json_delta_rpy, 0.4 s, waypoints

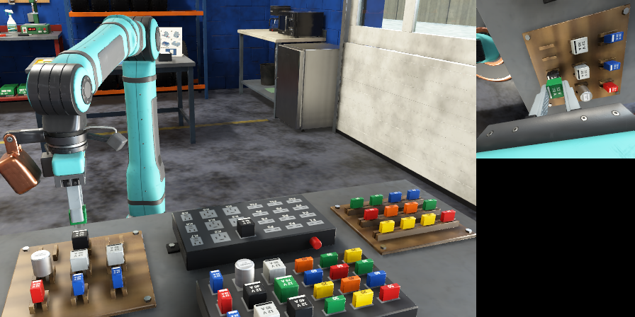R 536 -122 91, 0 -1 -100, 100 7 0, 27. Camera 1283 1 460, -91 22 -36, 23 97 0

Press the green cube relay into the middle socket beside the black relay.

{"arm": {"position": {"x": 1.7, "y": 171.0, "z": 11.0}, "rotation": {"roll": 0.4, "pitch": 0.0, "yaw": 0.0}, "grip": 0.00}}
